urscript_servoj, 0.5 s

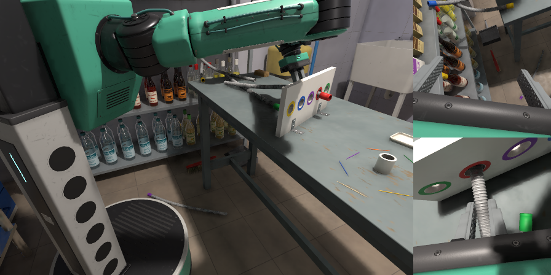R joints 111 66 -120 92 -100 103 -33, 535 -579 892, -24 -43 -87, -82 57 -5, 18. L joints 65 65 -22 113 -87 88 -28, 559 344 1151, 58 -45 -68, -81 -43 -40, 110. Torso joints 528. Camera -357 -623 1148, 77 40 -50, 44 -90 -3
servoj([1.9356, 1.1593, -2.0914, 1.6001, -1.7508, 1.7909, -0.5673]) # right
rq_move(213) # right
servoj([1.1331, 1.1307, -0.3877, 1.9726, -1.5189, 1.5331, -0.4884]) # left
rq_move(0) # left
set_torso([0.528])

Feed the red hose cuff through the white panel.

servoj([1.9485, 1.2293, -2.0951, 1.6186, -1.7914, 1.7925, -0.6146]) # right
rq_move(161) # right
servoj([1.1332, 1.1297, -0.3890, 1.9712, -1.5203, 1.5332, -0.4891]) # left
